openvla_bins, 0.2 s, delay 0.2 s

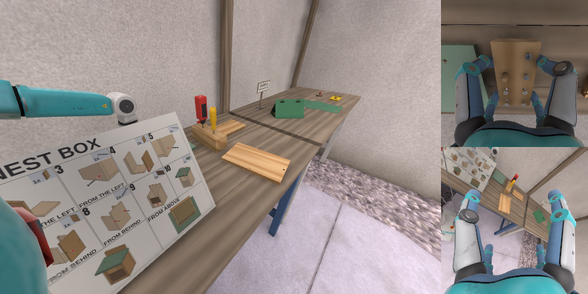R 452 -141 -111, -54 -2 84, 82 -27 51, 126, tips 0 -73 123, 72 0 123, 0 72 123, -72 0 123. L -313 41 585, 0 82 57, 0 57 -82, 82, tips 0 50 123, 45 0 123, 0 -46 123, -49 0 123. Base. Head 35 34. Camera 1256, 0 -83 -56

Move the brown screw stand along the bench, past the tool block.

128 128 128 128 128 128 255 128 128 128 128 128 128 128 128 128 128 128 128 128 114 118 128 129 129 136 128 128 128 128 128 128 128 128 128 128 128 128 128 128 128 128 128
